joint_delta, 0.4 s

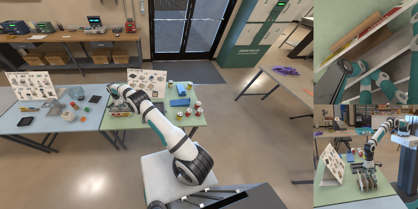R joints -28 71 47 0 62 41, 696 344 78, 0 0 -100, 98 -21 0, 2, tips 0 -7 146, 97 -32 141, 6 8 147, -6 8 147, -97 -32 141. Torso joints 718. Base. Camera 18 170 879, 61 -16 -77, -26 -97 0

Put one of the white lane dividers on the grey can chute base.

R500481508500511500505t500520486i499501501m488484487r512483487l501501501
